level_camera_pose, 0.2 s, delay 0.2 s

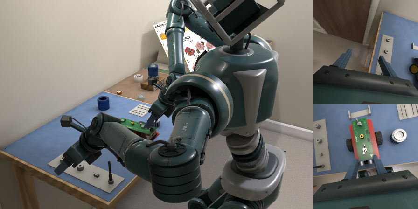R -21 625 1048, -43 87 24, 49 0 87, 43. L -253 580 750, -60 74 29, 44 1 90, 80. Base. Camera 745, 0 47 88, 100 0 0
R495656512457587524549500587043 L437645437440574529544501590080 B500500500

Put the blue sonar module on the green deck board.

R495659512457587524549500587034
